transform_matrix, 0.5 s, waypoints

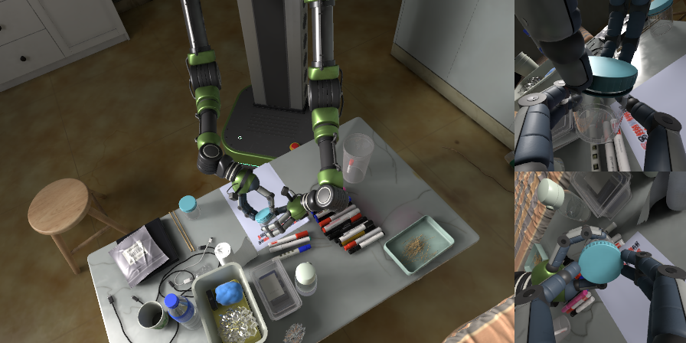R 653 161 150, 37 52 -77, 15 -85 -50, 51, tips 0 -34 144, 12 34 147, -12 34 146. L 678 178 107, 59 -74 -33, -74 -32 -59, 40, tips 0 28 144, 12 -28 145, -12 -30 145. Camera 1139 417 1176, -51 -25 -82, -29 95 -12
right matrix: 0.917 0.152 0.369 0.653 -0.066 -0.854 0.516 0.161 0.394 -0.498 -0.773 0.150; gripper: 0.051; thumb: 0.000 -0.034 0.144; index: 0.012 0.034 0.147; middle: -0.012 0.034 0.146
left matrix: -0.325 -0.740 0.589 0.678 -0.594 -0.325 -0.736 0.178 0.736 -0.589 -0.334 0.107; gripper: 0.040; thumb: 0.000 0.028 0.144; index: 0.012 -0.028 0.145; middle: -0.012 -0.030 0.145

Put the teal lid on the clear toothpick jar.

right matrix: 0.923 -0.052 0.380 0.656 -0.256 -0.823 0.508 0.158 0.286 -0.566 -0.773 0.149; gripper: 0.037; thumb: 0.000 -0.004 0.135; index: 0.012 0.009 0.140; middle: -0.012 0.009 0.139
left matrix: -0.326 -0.735 0.595 0.676 -0.594 -0.330 -0.734 0.180 0.735 -0.593 -0.329 0.107; gripper: 0.018; thumb: 0.000 0.006 0.138; index: 0.012 -0.007 0.138; middle: -0.012 -0.008 0.138
